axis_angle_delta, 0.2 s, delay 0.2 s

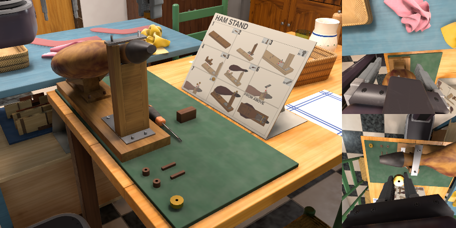R 361 -258 1136, -1 -1 -100, -26 97 -1, 27. L 325 332 1017, 0 0 -100, 97 -24 0, 94. Base. Camera -22 -930 1310, 47 73 -50, 84 -55 -1

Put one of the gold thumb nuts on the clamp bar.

right position: 0.0 5.0 -0.8; rotation: 0.93 -0.37 0.03 0.6; gripper: 0.0
left position: 0.0 0.0 0.0
base: 0.0 0.0 0.0
